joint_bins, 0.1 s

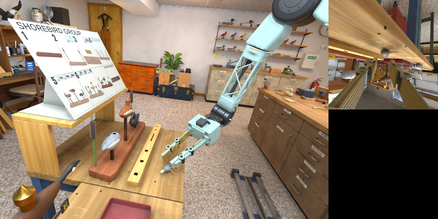R joints 44 68 96 81 72 16, 804 -299 853, 60 72 -34, -77 64 0, 38. Torso joints 186. Camera 780 215 1254, 12 -92 -37, -98 -17 9

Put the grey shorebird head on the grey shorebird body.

128 130 127 129 128 127 55 128
